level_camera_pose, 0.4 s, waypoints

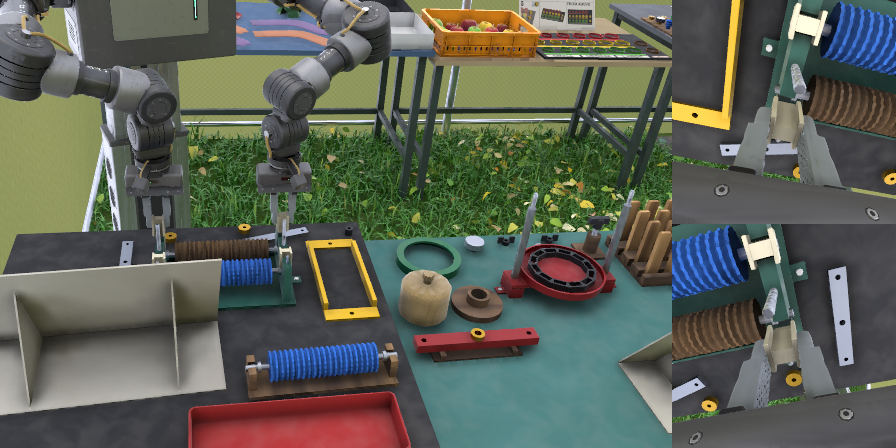R -316 809 1233, 0 100 0, -99 0 -17, 24. L -58 810 1279, 0 100 0, -98 0 -18, 24. Base. Camera 957, 4 54 84, 100 -7 0
R421702558500600500401500483024 L486702570500600500402500482024 B500500500

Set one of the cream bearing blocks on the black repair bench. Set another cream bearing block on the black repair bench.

R416697568500600500401500483000 L493700584500600500402500482000
